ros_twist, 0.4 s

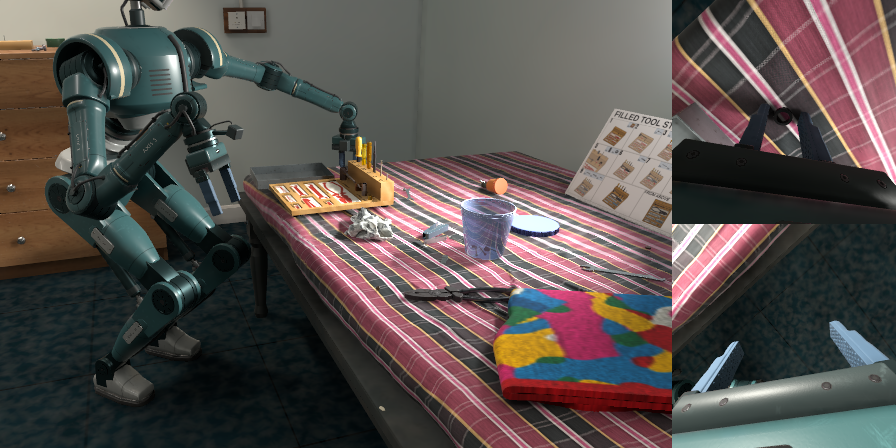R 454 -316 178, 34 0 -94, 22 -97 8, 110. L 396 611 12, 1 0 -100, 100 -8 1, 37. Base. Camera 1107 -1369 575, -34 88 -34, 93 36 0

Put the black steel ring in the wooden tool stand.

right_twist: {linear: {x: 0.000, y: 0.000, z: 0.000}, angular: {x: 0.00, y: 0.00, z: 0.00}}
right_gripper: {position: 0.110}
left_twist: {linear: {x: 0.000, y: 0.000, z: 0.000}, angular: {x: 0.00, y: 0.00, z: 0.00}}
left_gripper: {position: 0.000}
cmd_vel: {linear: {x: 0.000, y: 0.000}, angular: {z: 0.000}}
